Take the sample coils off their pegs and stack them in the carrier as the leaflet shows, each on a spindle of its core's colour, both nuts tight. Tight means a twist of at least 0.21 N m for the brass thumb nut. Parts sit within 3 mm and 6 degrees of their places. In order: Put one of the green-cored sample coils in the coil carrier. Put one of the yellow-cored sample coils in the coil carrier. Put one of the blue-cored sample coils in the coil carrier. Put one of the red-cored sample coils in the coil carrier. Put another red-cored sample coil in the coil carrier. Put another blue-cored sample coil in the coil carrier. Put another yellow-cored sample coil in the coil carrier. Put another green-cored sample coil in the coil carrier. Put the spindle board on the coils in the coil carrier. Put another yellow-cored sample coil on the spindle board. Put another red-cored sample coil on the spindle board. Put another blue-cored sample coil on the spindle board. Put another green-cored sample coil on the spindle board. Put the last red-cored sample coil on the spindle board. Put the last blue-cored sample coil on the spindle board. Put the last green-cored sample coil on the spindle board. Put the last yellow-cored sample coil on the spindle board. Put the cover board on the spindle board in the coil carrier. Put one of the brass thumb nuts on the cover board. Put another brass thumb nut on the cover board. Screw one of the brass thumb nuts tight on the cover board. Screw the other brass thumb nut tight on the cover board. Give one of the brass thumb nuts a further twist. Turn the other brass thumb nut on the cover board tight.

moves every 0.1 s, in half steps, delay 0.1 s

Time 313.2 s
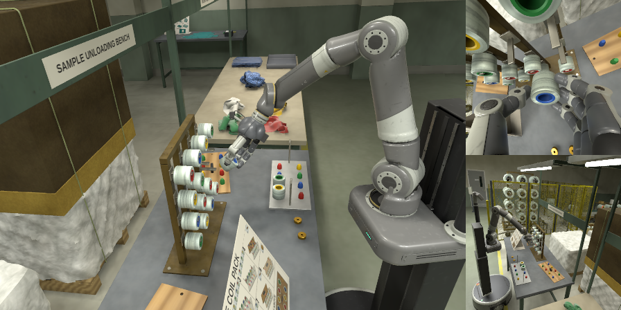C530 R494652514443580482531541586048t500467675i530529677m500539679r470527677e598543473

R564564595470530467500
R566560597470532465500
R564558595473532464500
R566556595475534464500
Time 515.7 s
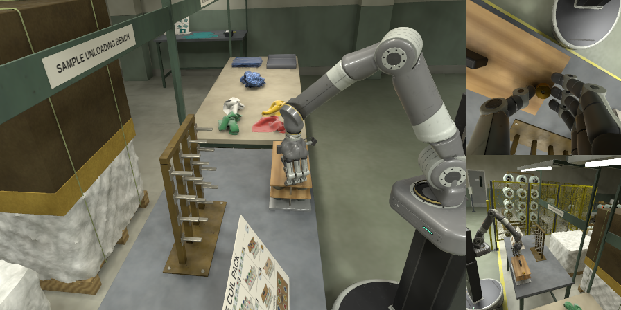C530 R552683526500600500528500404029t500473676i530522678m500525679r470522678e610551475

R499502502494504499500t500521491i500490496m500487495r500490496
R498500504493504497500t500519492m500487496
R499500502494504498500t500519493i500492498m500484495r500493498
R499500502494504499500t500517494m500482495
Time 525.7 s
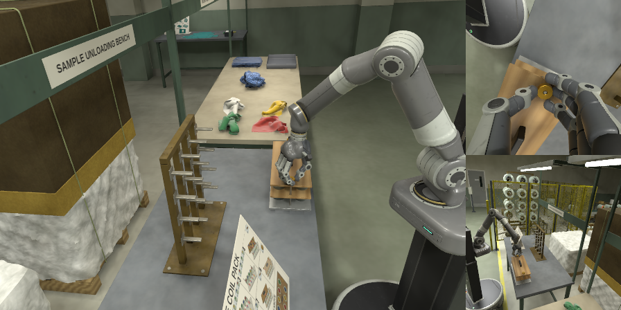C530 R553684526491600498402491482026t500477675i530512676m500527680r470512676e606553466

R499500493500606500500t500507497
R498500495500606500500e465530435
R498502495500606500500m500484495
R496502494500608500500t500509497m500483495
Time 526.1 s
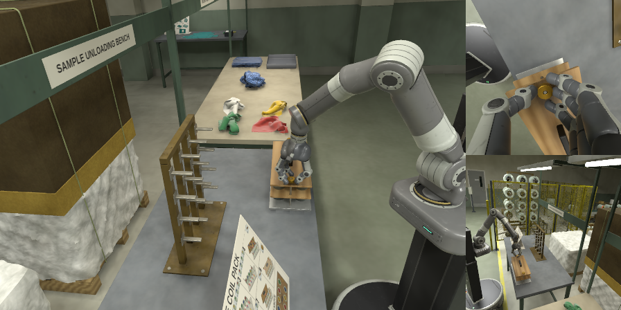C530 R553683525492600504414491550026t500477675i530513676m500527680r470514676e600557453

R495500496498610499500i500499500r500499500e449560432
R494502498498608499500t500510497
R494502498501608498500
R496500498500608500500t500509497
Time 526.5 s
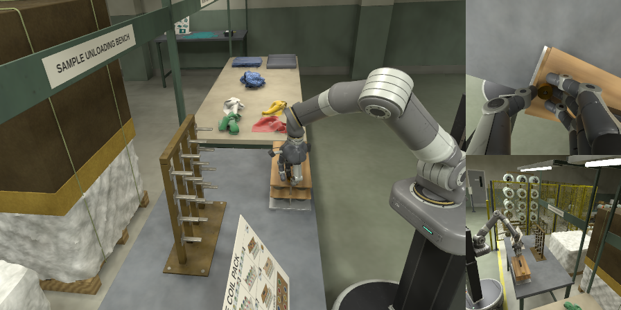C530 R552684525498600508480492598026t500477675i530513676m500527680r470514676e590570439

R496502500500608500500t500508497m500485495
R495502502498610499500e453580477
R497500503498608499500
R497500503500608500500t500507498i500501500m500483495r500501501
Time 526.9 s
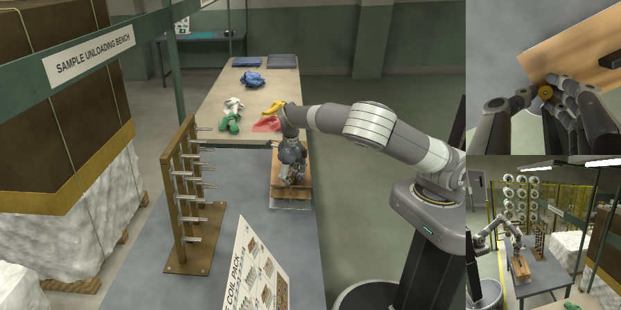C530 R551684525505600507559491580026t500478675i530513676m500527680r470513676e579587431

R498502504499608502500
R498500504499608502500
R500500504500608500500t500507498e469564511
R500502504500608500500
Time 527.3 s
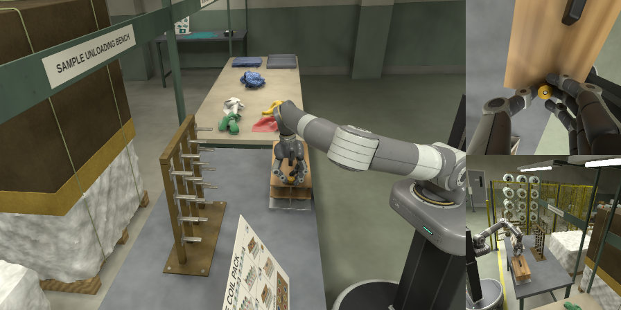C530 R551684526508600501599492510026t500478675i530513676m500527680r470514676e572601431

R500502504499608502500t500507498
R502502505497608501500t500506498m500485496
R503502503498608499500
R504500502500608500500e484564511
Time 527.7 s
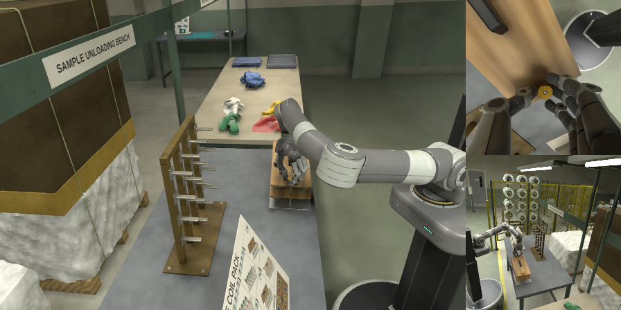C530 R551684527505600494567492426026t500477676i530514676m500527680r470514677e566614434

R506500502500608500500i500501501m500484496r500501500
R506502502500606500500
R504502502499574502500
R502500501499530502500m500486496
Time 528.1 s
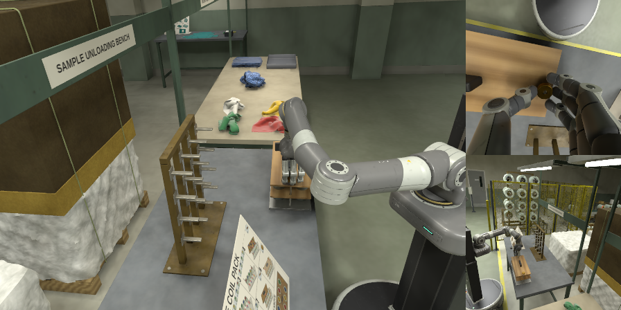C530 R552684527499600492490492401026t500477676i530514677m500526680r470515677e564629435

R502502501498506499500
hold
Rt500506498
R500500500504498500500t500503499m500494498
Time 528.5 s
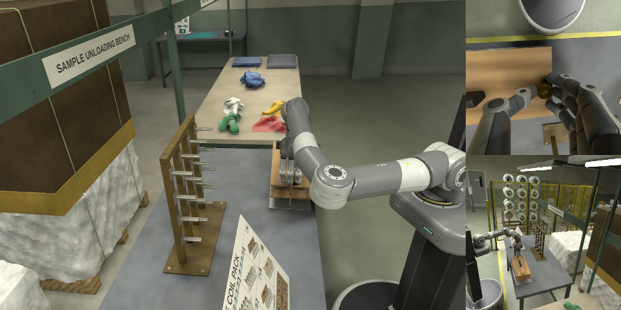C530 R552684527498600492476491403026t500477676i530515677m500526680r470515677e563631436

R499498497509498500500t500499500m500501500
R499498493510500498500t500498500i500502500m500502500r500502500
R499498493511498496500t500497500i500504500m500503500r500504500
R498496495508466497500t500497500i500505500m500504500r500505500
